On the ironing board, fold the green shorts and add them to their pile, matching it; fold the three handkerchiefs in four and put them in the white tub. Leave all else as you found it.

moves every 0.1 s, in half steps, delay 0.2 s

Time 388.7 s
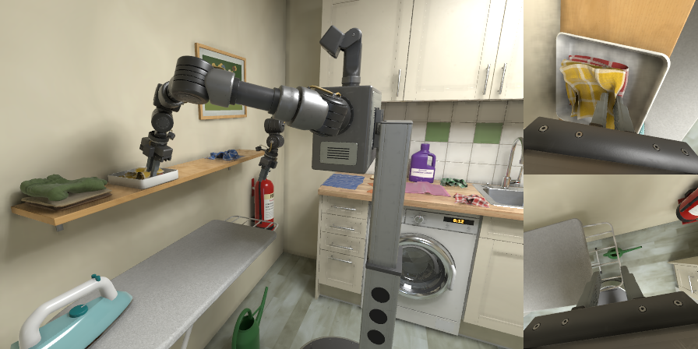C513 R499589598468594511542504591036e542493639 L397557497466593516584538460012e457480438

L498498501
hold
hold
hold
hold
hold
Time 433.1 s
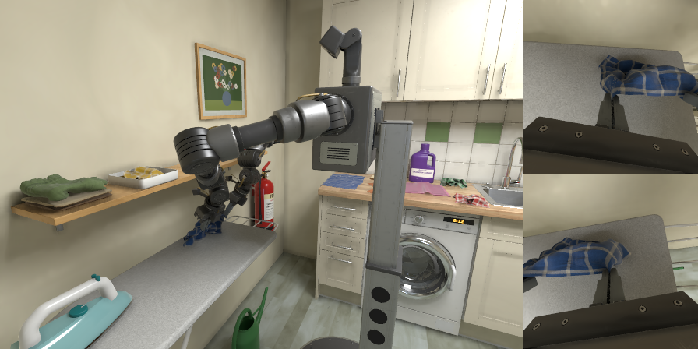C513 R460617543450586511531506595002e515526586 L443617507463585537564494577002e459526426

R542532480494500485500 L542532480491500487500
R542532480494500485500 L539530480489500488500
R542530480494500485500 L539528480489500488500
R541528481495500486500 L541528481491498487500
R541528481495500486500e503514490 L542528480491498487500
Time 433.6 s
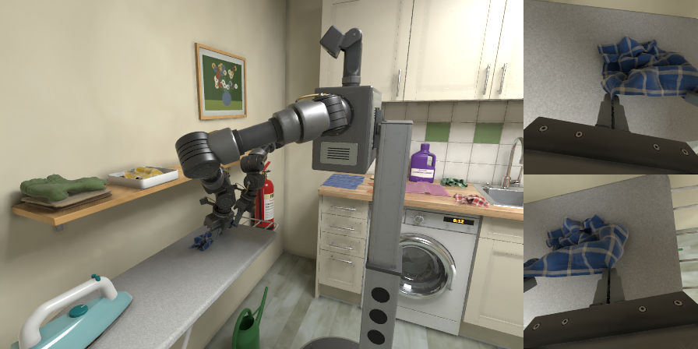C513 R472626537462592507532507594002e516532584 L454626501474592529563494577002e460529428

R538526481495500486500 L539528480490500490500
R539526480494500485500 L539526480490500490500
R539526480494500485500 L541526481491500487500
R541524481495500486500 L539524482491500487500
R541524481495502486500 L538524481489500488500e499508516
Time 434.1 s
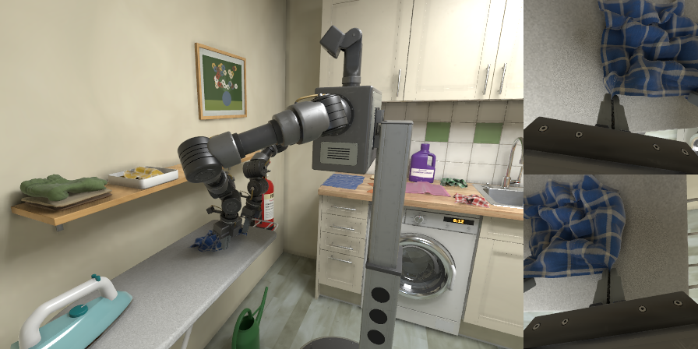C513 R483633532475597502533507594002e518537582 L465633496484597520562493578002e460533431

R536522482494502487500 L537520483492500489500e500508514
R522514489496500491500 L525512490495500493500e500506507
R508504497
L500500500
hold
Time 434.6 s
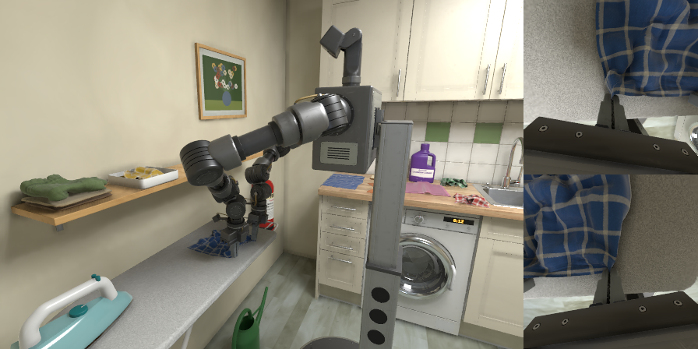C513 R491639529485599498534507594002e519541581 L474638492493599514562493579002e460534433

R501500502500500500510
R503502505
R504502509501500502517
R504502509
R504500509500500500509
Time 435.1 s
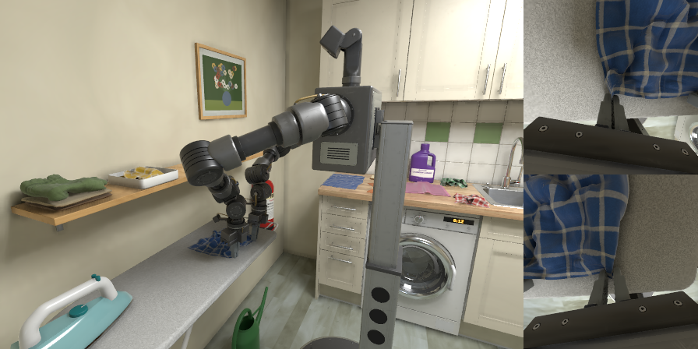C513 R491639529485599499534507594019e519541582 L473638492493599514562493578002e460534433

R503500508
R503498508
R505488507498502501500
R506474505
R507458503498502501500
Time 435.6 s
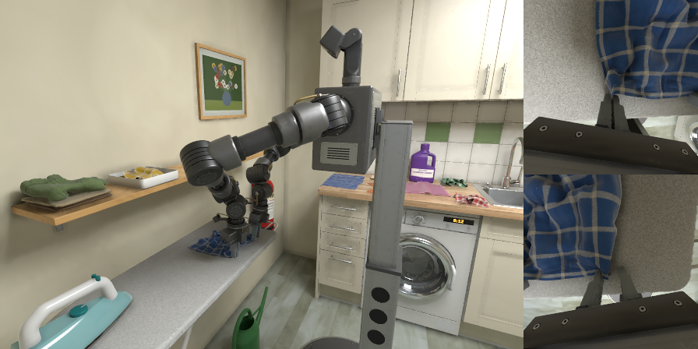C513 R492638531484599498534507594028e520541584 L473638492493599514562493578002e460534433

R508450501
R506466501
R503488500499500498500
hold
L500500500
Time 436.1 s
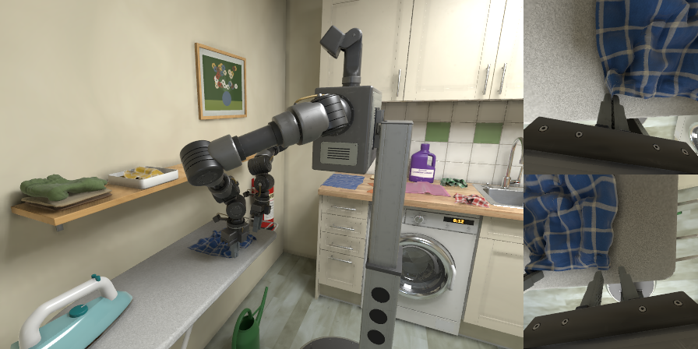C513 R494629532484599497535508593028e518536588 L473638492493599514562493579002e460534433

R497498502501500502495
R475480513502500506500
R452464526504500509489
R441462532505500511500
R438470534507500510495
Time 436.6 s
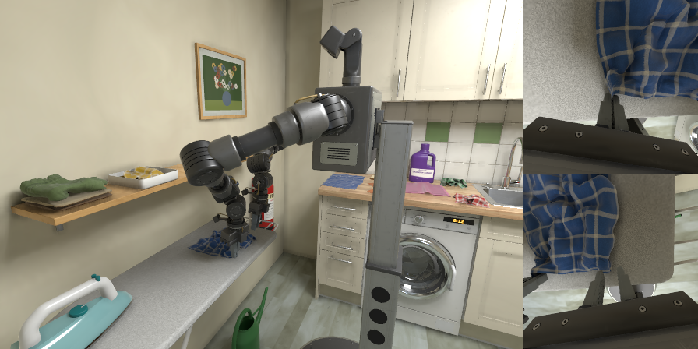C513 R488625534480598499535508593017e517532589 L473638492493599514562493578002e460534433

R440482533507500510500
R439490531506502513488
R438500529506502513500e495488493
R436508531506500513500
R436520531506500513500
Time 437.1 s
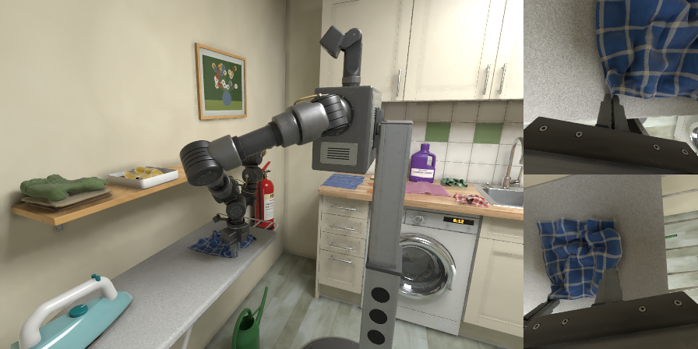C513 R472621543471596505535506593000e516527589 L473638492493599514562493579002e460534433

R436534531506500513500
R434544532508500514500
R439548528506500513500
R463532517504500509500
hold
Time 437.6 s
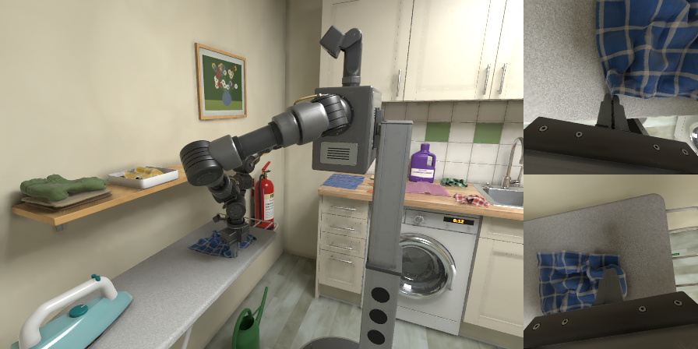C513 R454630551461591510534504594000e516533583 L473638492493599514562493579002e460534433

R500502500
hold
R500504503
R489522508503502500500
R479540512507504500500e512540458
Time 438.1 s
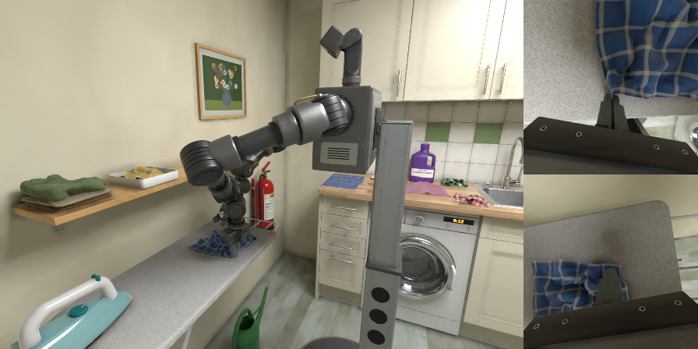C513 R452632552459590511534505594000e517534582 L473638492493599514562493579002e460534433

R484540509
R495528503
R501516502
R503510500
R502506499
